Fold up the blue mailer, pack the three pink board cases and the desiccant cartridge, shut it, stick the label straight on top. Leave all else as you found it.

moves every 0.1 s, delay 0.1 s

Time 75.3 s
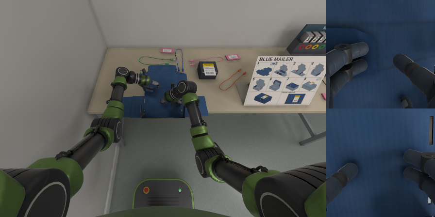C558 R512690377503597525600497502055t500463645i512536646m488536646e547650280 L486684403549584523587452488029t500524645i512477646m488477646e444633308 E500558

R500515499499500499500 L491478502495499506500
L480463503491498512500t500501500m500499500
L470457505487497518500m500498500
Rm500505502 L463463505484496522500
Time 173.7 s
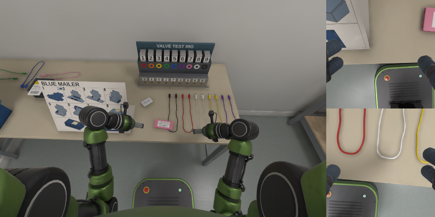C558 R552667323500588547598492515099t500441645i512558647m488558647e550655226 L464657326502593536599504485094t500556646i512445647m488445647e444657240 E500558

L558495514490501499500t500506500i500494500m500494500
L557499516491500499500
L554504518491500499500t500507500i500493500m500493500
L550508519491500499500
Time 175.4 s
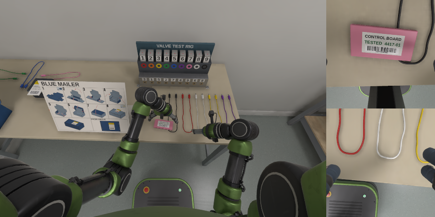C558 R552667323500588547598492515099t500441645i512558647m488558647e550655225 L499676341501600507599500485126t500575646i512426647m488426647e453654266 E500558

hold
L499499499
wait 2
L500519499499500497500
L502537499499501495500t500497500i500503500m500503500
L501543498t500496502i500503501m500503501
L501535498t500497500i500502500m500502500
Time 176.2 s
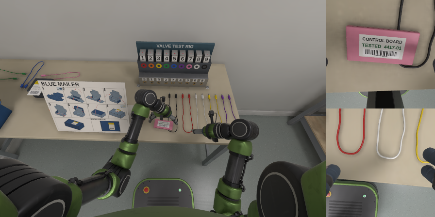C558 R552667323500588547598492515099t500441645i512558647m488558647e550655225 L500684341504600506599497484126t500573646i512429647m488429647e451655263 E500558

L500520499t500497501i500501501m500502501
Lt500493502i500505502m500505502
Lt500501500i500500499m500500499
Lt500497500i500503500m500502500
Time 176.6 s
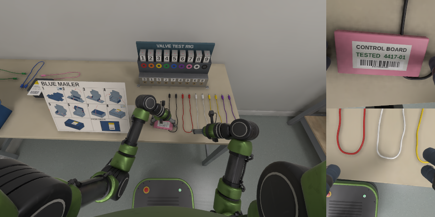C558 R552667323500588547598492515099t500441645i512558647m488558647e550655225 L500689341505600506599496484120t500568648i512431649m488432648e451655262 E500558

Lt500498498i500502498m500503498
Lt500492498i500509499m500509499
Lt500492499i500509499m500509499
Lt500498500i500501500m500501500
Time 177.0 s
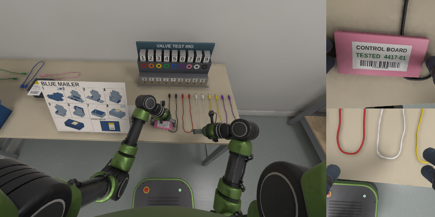C558 R552667323500588547598492515099t500441645i512558647m488558647e550655225 L500689341505600506599496484106t500562646i512439647m488439647e451655262 E500558

Lt500494501i500504501m500504501
Lt500489502i500507502m500508502
Lt500492501i500506501m500506501
Lt500492501i500506501m500507501
Lt500491501i500507501m500507501
Lt500491501i500508501m500508501
Lt500491501
Lt500496500i500504500m500504500
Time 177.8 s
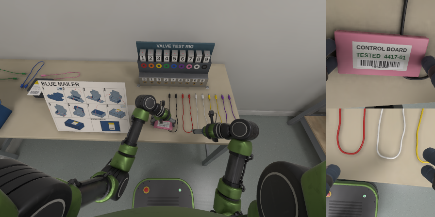C558 R552667323500588547598492515099t500441645i512558647m488558647e550655225 L500689341506600506599495484102t500559646i512440648m488440647e451655262 E500558

Lt500495501i500504500m500504500
Lt500495501i500504500m500505500
Lt500494501i500505500
L500499499t500497500i500502500m500503500
L500497499t500503500i500497500m500497500
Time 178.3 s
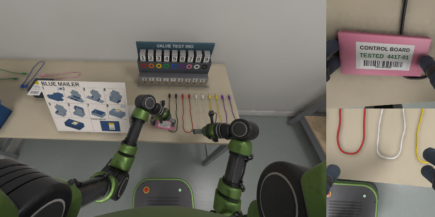C558 R552667323500588547598492515099t500441645i512558647m488558647e550655225 L500689341506600506599495484096t500557646i512444647m488444647e451655262 E500558

L500493499t500509499i500492499m500492499
L500490499t500507499i500494499m500494499
L500486499t500511499i500491499m500491499
L500484499t500505500i500495500m500495500
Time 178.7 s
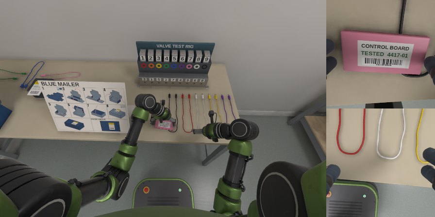C558 R552667323500588547598492515099t500441645i512558647m488558647e550655225 L500686341505600506599496484111t500565645i512437647m488437647e451655262 E500558

L499481499t500507500i500492500m500492500
L500479499t500503500i500497500m500496500
L500476499t500506500i500494500m500494500
L500475499
